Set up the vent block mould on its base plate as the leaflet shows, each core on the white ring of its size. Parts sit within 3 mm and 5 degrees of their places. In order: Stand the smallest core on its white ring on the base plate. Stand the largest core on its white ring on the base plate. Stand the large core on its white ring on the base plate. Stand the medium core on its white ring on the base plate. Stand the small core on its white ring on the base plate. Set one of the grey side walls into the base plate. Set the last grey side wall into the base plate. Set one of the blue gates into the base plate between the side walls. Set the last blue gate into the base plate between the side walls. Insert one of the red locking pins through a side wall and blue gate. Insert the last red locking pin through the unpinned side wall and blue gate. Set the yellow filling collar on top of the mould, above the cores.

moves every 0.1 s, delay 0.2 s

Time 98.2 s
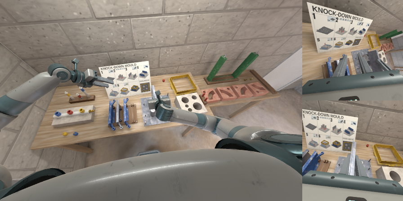C557 R506650359486558581599501517019e596636294 L430630367552575541581442504042e348585269 E491557

R566512511 L498503492481484493500
R560525509 L498503492481483494500
R546538507 L498504492481483494500
R532544504 L498503492481483494500
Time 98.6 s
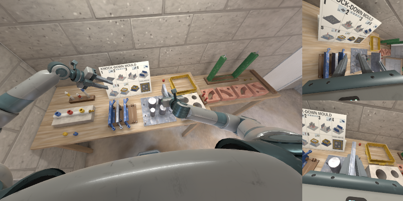C557 R530653364486557581599501517019e619625289 L429632365552578533572438533042e348585270 E491557

R517542501 L498504492481482495500
R508534499 L498504492482482495500
R502521498 L499505492482481496500
R501511497 L499505492483481496500
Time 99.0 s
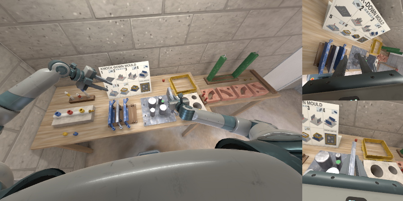C557 R540666366486557581599500516019e629620282 L428633363552581527559444558042e349585272 E491557

L499505492483481497500
L499504492483480497500
L499505492483480498500
L500505492484480498500
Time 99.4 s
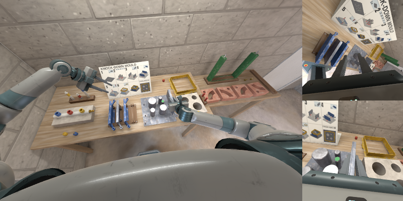C557 R540671365487557581599500516019e628622280 L428635361550584521543454578042e350585273 E491557

L500505492485482499500
L500504493487484499500
L500503494490487500500
L501502495493490500500
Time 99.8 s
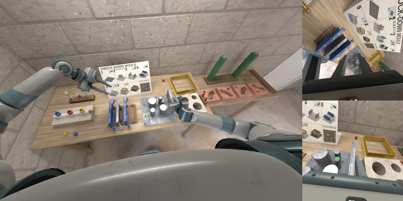C557 R540671365487557581599500516019e628622280 L428637359548586517526467591042e351585275 E491557

L501501497496494500500
hold
hold
hold
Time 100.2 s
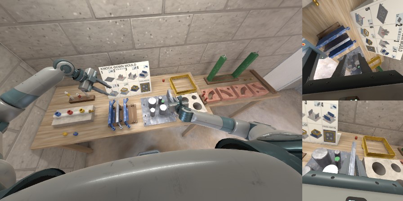C557 R540671365487557581599500516019e628622280 L428638358546587515514476596042e351585276 E491557

hold
hold
L500499498
R499497498 L499499498
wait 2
L499499498
R500497498
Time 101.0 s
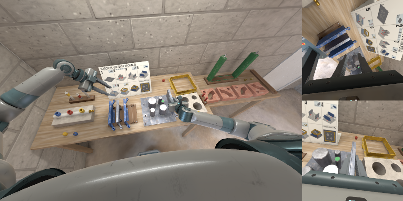C557 R540671365487557581599500516019e628622280 L428638358546587515514476596042e351585276 E491557

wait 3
R500498499
R500499499
R500501499
R500503499
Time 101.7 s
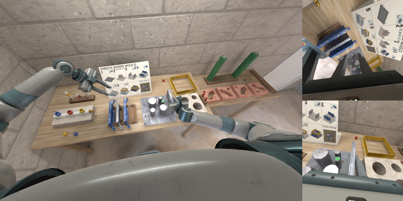C557 R540671365487557581599500516019e628622280 L427638358546587515514476596042e351585275 E491557

R500504498
R500504498
R500504498
R500504498
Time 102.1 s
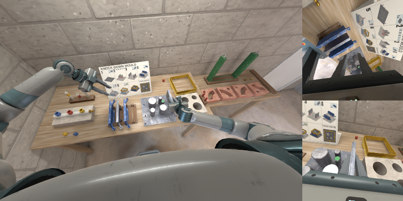C557 R540673366487557581599500516019e628622280 L427638358546587515514476596042e351585275 E491557

R500505498
R500505498
R500505498
R500504498
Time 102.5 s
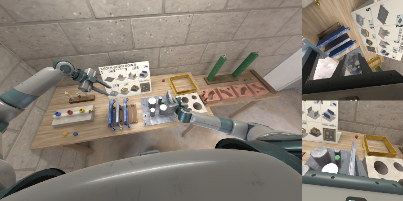C557 R540675366487557581599500516019e627623280 L427638358546587515514476596042e351585275 E491557

R500504498
R500504498
R500504498
R500504498
